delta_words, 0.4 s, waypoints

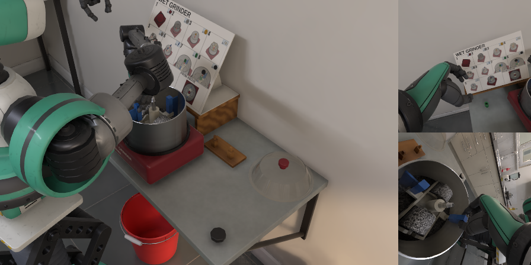R -191 808 1029, -36 91 -23, 66 7 -75, 3, tips 15 34 124, 16 59 126, 7 45 62, -10 42 56, -22 41 51. L -333 646 1336, 40 91 -11, -66 21 -72, 40, tips 15 -19 124, 24 -74 125, 7 -74 125, -10 -40 66, -22 -39 59. Base. Camera 1050, 0 67 75, 100 0 0

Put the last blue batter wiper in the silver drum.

R down 11 near 1 close 3t502516494i503482493m500500500r500500500l501499501 L right 0 close 1t500500500i500499500m500500500r500500500l500500500 B500500500
